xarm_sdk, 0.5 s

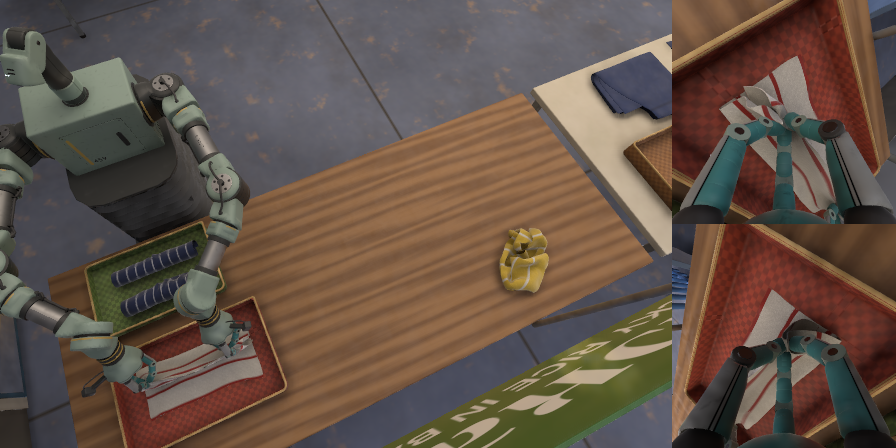R 735 -128 75, 46 0 -89, -89 0 -46, 4, tips 0 -4 147, 10 9 147, -10 6 145. L 745 112 72, 47 0 -88, 88 1 47, 1, tips 0 9 146, 0 -6 142, -9 -5 146. Base. Camera 933 341 1203, -34 16 -93, 41 91 1
right.set_servo_cartesian([735.1, -127.5, 74.5, -152.4, -0.3, -89.8])
right.set_gripper_position(22)
right.move_thumb(0.0, -4.1, 146.8)
right.move_index(10.3, 8.9, 146.8)
right.move_middle(-10.2, 6.2, 144.7)
left.set_servo_cartesian([744.7, 112.1, 71.5, 151.8, 0.2, 90.5])
left.set_gripper_position(6)
left.move_thumb(0.0, 9.0, 146.3)
left.move_index(0.3, -6.5, 141.6)
left.move_middle(-9.0, -4.6, 146.0)
base.move(0.0, 0.0, 0.0)

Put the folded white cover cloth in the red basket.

right.set_servo_cartesian([763.2, -127.8, 55.4, -146.9, -0.1, -89.8])
right.set_gripper_position(46)
right.move_thumb(0.0, 14.7, 134.7)
right.move_index(-12.1, -7.0, 130.8)
right.move_middle(7.1, -4.0, 132.8)
left.set_servo_cartesian([771.6, 112.6, 52.9, 146.5, 0.1, 90.5])
left.set_gripper_position(34)
left.move_thumb(0.0, -8.4, 136.1)
left.move_index(-9.4, 4.9, 133.3)
left.move_middle(11.8, 6.7, 131.2)
base.move(0.0, -0.1, 0.0)
